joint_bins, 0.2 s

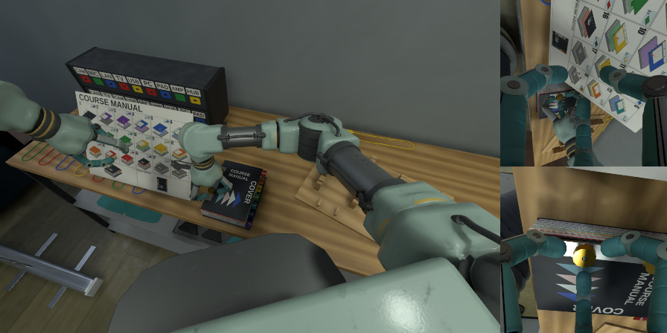R joints 70 9 -88 88 104 -105 166, 470 29 62, 0 1 -100, 60 -80 -1, 40, tips 0 -28 132, 24 14 133, -24 14 133. L joints 83 58 -80 105 -115 81 36, 546 255 234, 30 -34 -89, 94 25 23, 40, tips 0 28 147, 24 -14 146, -24 -14 146. Torso joints 420. Base. Head -13 52. Camera 100 -15 648, 60 -14 -79, -23 -97 0

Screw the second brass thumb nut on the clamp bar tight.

138 129 128 135 140 124 135 72 128 128 128 128 128 128 128 128 128 128 128 128 128 128 128 128 73 128 128 128 128 128 128 128 128 128 128 128 128 128 128 128
